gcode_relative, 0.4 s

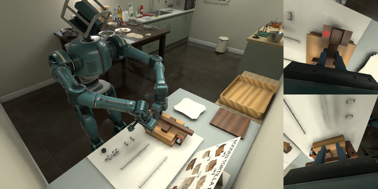R 604 -63 138, -2 33 -94, -100 -5 0, 32. L 560 85 102, 0 -1 -100, -11 99 -1, 24. Base. Camera 988 -548 824, -54 60 -59, 74 67 1

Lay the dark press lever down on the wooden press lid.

T2 G91 G1 X-0.3 Y-0.4 Z-1.2 A0.0 B0.2 C0.0 S48.2
